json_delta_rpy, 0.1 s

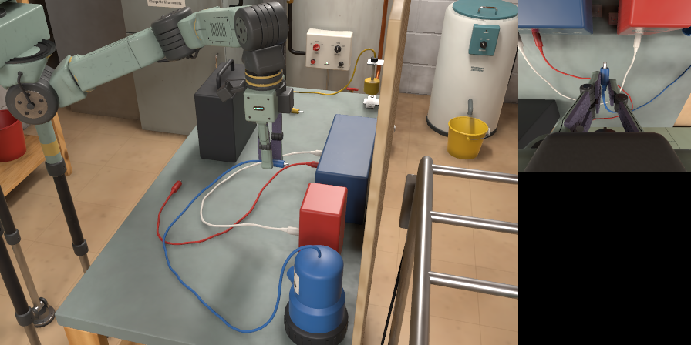R 809 -128 155, 4 0 -100, 1 -100 0, 12. Base. Camera 1033 -943 694, -24 79 -56, 96 27 -2

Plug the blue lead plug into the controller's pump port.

{"arm": {"position": {"x": 4.2, "y": 18.9, "z": -11.0}, "grip": 0.00}}
